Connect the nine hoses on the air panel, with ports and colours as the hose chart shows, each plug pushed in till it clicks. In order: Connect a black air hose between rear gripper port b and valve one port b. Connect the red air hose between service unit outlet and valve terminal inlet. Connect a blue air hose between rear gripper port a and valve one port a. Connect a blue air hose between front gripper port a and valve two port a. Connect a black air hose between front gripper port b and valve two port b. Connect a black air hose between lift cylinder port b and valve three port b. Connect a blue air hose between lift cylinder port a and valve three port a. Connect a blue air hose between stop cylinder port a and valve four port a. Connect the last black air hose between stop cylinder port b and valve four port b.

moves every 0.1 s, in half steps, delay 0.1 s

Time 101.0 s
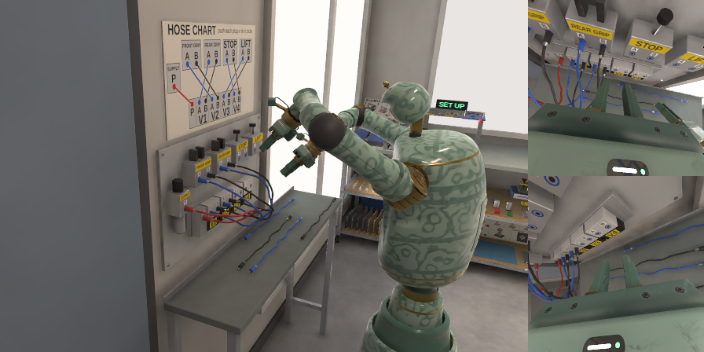C520 R524642637426566491536550579024e606594700 L504606595441576527542500591024e542569508

B497484500
hold
hold
hold
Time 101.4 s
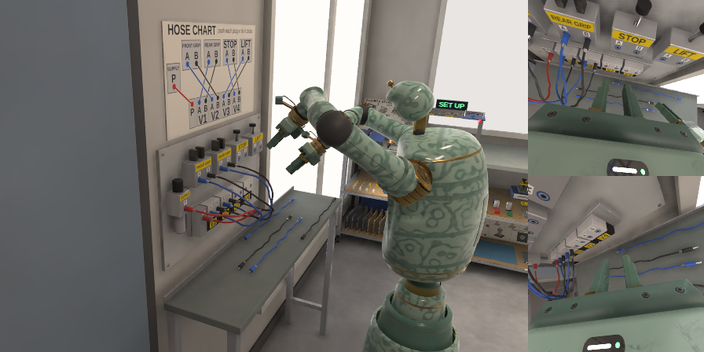C520 R529642644426566491536550579024e611594706 L509605602441576527542500591024e547569515

hold
L504500502
R500504504501504498500 L501510498500496500500
R499512508502510496500 L497524497500490500500
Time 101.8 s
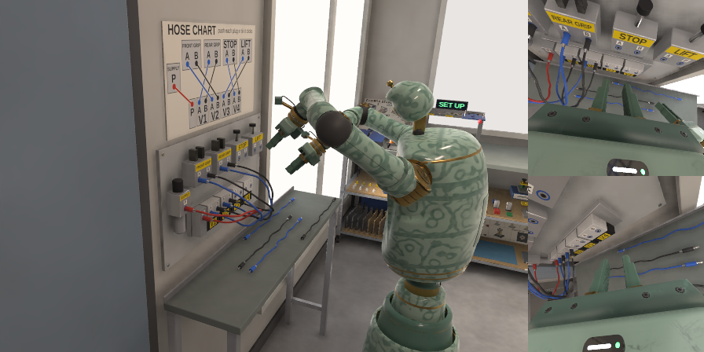C520 R528642644426566491536550579024e611594706 L509606602441576527542500591024e547570515

R498522514503520493500 L497544497501482498500
R498532521503528488500 L497562497503474499500
R496536524504530486500 L496572494502472501500
R498538525504532486500 L496574494502470501500
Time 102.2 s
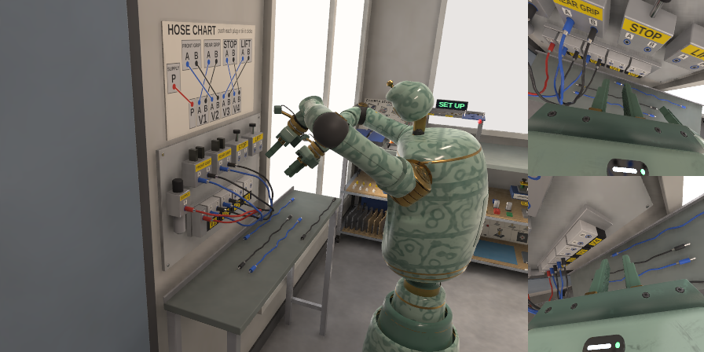C520 R528647647429571503549546574024e608593703 L508615601438576520530499595024e545571518

R499538528506534487500 L498576495503470499500
R500538526506534487497 L499576493501470498497
R502538527503532488500 L498576490500468500500
R502538527503532488500 L497576492502468501500
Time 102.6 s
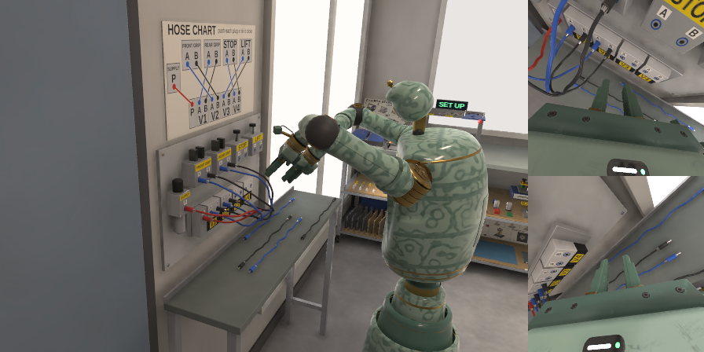C520 R527655652439577521570538561022e602593697 L507632600436576507507498600021e541575525

R502538525506534487500 L499578493502470501500
R503538523506534487500 L498578488502470501500
R503538523504532486500 L496576483503468499500
R505538524503532488500 L496574483503468499500
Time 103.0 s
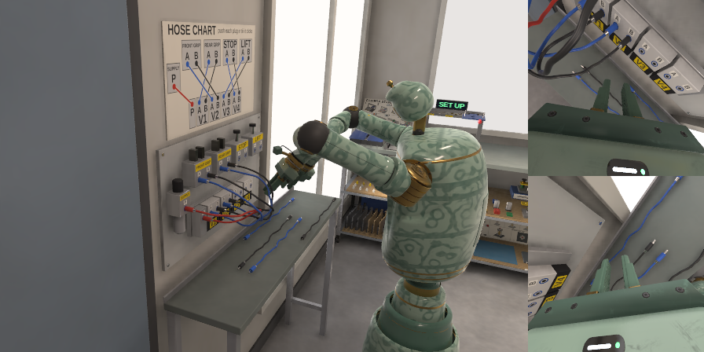C520 R527664658454581537586530542021e596595691 L506649597436576492484497599021e537581535

R505536524505534489500 L495574482500470500500
R505536524506534487500 L492572477500470500500
R504538521506532487500 L490568474501468503500
R505538518505532489500 L488566473501468503500
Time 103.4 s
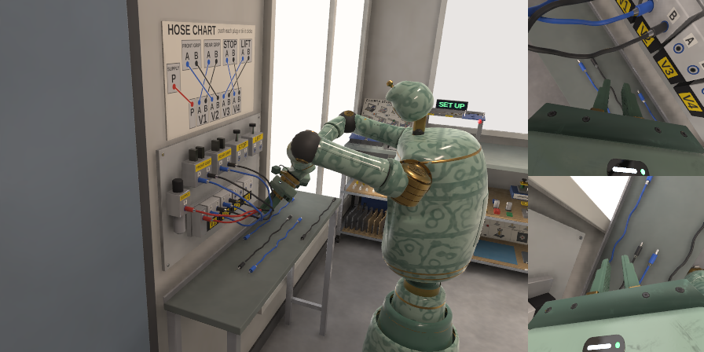C520 R529674664476583550597519516021e590601683 L504667593440576475458496590021e533592543

R508538517505532489500 L487564470500470500500
R507538514505532489500 L483562469500468500500
R509538510505532489500 L480558465500466500500e491554505
R508536506505532489500 L476552464500466500500
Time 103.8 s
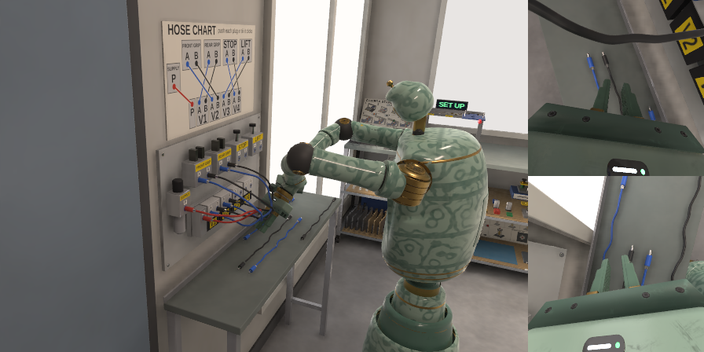C520 R530681667493583556599511495021e586606677 L501680587446576463439496579021e531600546

R510536502507534488500 L473546462500468500500
R511536500507532490500 L469540461500468500500
R512534498506528492500 L468530458501468498500
R510530498506526492500 L471522461501472498500
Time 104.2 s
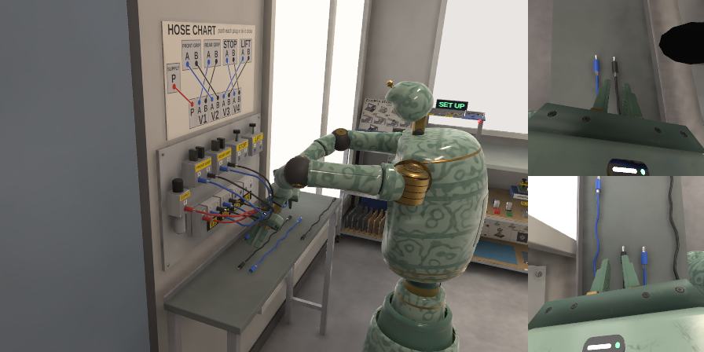C520 R532689668515580558596503471021e582615667 L495690579458576450421496561021e530610546

R508520497505518493500 L478512471502480501500
R506512496503510497500 L485506480502488501500
R505506498503506499500
hold
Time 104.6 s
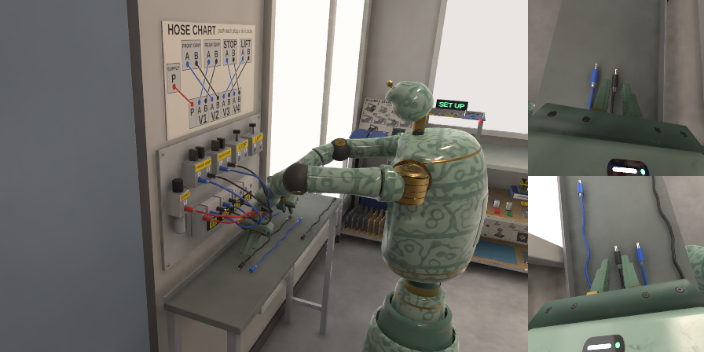C520 R534694668527577558591500458021e581622658 L490694572467577445412496547021e530614545

L500498500500500500500
R500498500
hold
hold
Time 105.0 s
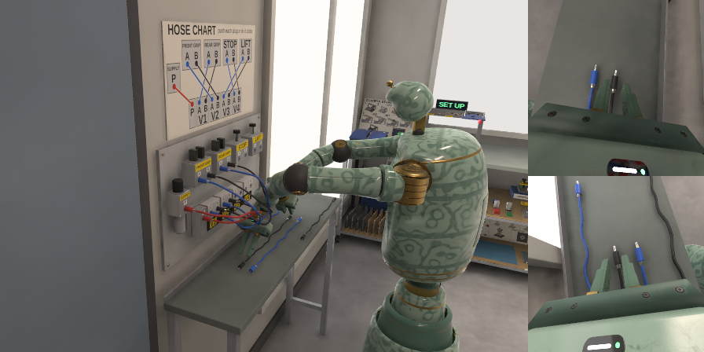C520 R534695668528576558590500456021e581623658 L489694572467577445412496547021e530614545

R503506508499498502500 L498508495
R507516514 L495518487
R507518514 L493520486500498500500
R504516511500498500500 L492516488
